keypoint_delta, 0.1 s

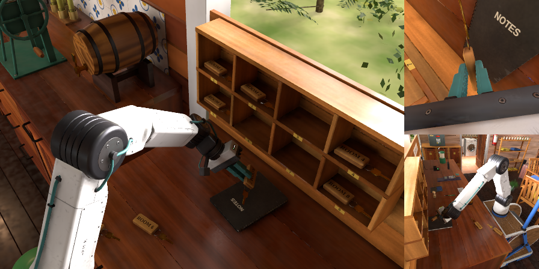R 128 906 797, 72 67 -19, -65 74 16, 15. Camera 1008, 0 68 74, 100 1 0

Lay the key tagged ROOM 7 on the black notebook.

R494512512497497489518478486
